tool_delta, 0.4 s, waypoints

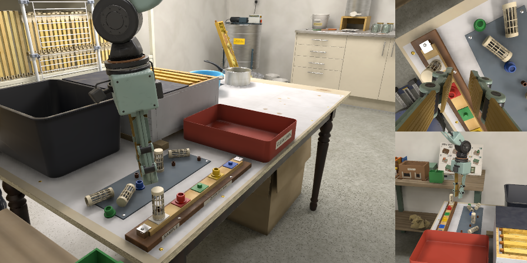R -117 366 668, 10 99 3, -33 1 94, 31. Camera 1250, 0 37 93, 100 0 0

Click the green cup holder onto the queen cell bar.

R562513524492490451500
